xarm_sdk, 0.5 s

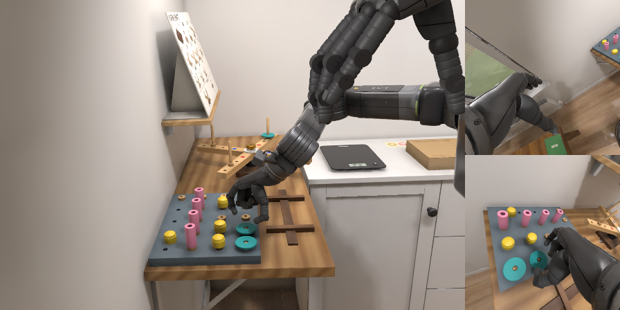R 536 -140 62, 16 20 -97, 77 -64 0, 36, tips 15 12 112, 15 82 114, 6 43 74, -10 41 66, -21 39 60. L 366 330 442, 0 0 -100, -100 0 0, 96, tips 15 12 123, 21 -106 124, 4 -106 125, -13 -107 122, -28 -104 102. Base. Camera 472 685 526, 10 -93 -34, -100 -8 -5
right.set_servo_cartesian([535.8, -140.0, 61.9, -179.9, -14.9, 50.0])
right.set_gripper_position(322)
right.move_thumb(14.9, 11.5, 112.4)
right.move_index(15.2, 82.4, 113.8)
right.move_middle(6.1, 43.4, 74.4)
right.move_ring(-9.7, 40.5, 65.9)
right.move_little(-21.2, 38.7, 59.8)
left.set_servo_cartesian([365.8, 330.0, 442.4, 180.0, 0.0, -89.9])
left.set_gripper_position(850)
left.move_thumb(15.0, 12.0, 123.1)
left.move_index(21.1, -105.6, 124.2)
left.move_middle(4.0, -106.2, 125.3)
left.move_ring(-12.6, -106.9, 121.5)
left.move_little(-28.2, -104.4, 102.2)
base.move(0.0, 0.0, 0.0)

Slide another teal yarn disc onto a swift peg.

right.set_servo_cartesian([535.3, -142.2, 62.4, -179.9, -14.9, 50.0])
right.set_gripper_position(326)
right.move_thumb(15.6, 11.5, 113.0)
right.move_index(15.3, 82.8, 113.9)
right.move_middle(6.1, 43.1, 74.4)
right.move_ring(-9.7, 40.5, 65.2)
right.move_little(-21.0, 38.7, 59.9)
left.set_servo_cartesian([366.0, 330.2, 442.2, 180.0, 0.1, -89.9])
